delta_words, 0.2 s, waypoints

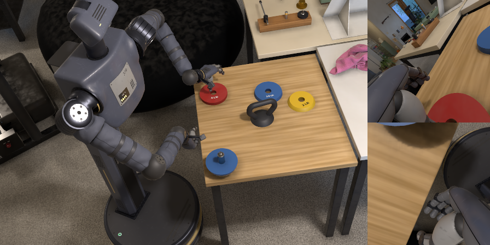R -182 1626 1310, 25 37 90, -6 93 -37, 34, tips 15 22 124, 21 71 125, 4 71 125, -13 71 122, -27 74 109. L -67 1570 1588, 19 95 24, -60 31 -74, 90, tips 15 6 124, 21 -99 125, 4 -99 125, -13 -100 121, -28 -99 105. Base. Camera 1640, -11 76 64, 99 14 0

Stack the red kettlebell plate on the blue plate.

R up 1 tipaway 0t500500500i500500500m500500499r500499500l500500500 L up 1 tipaway 0 close 1t500500500m500500500r500500500l500500500 B500500500
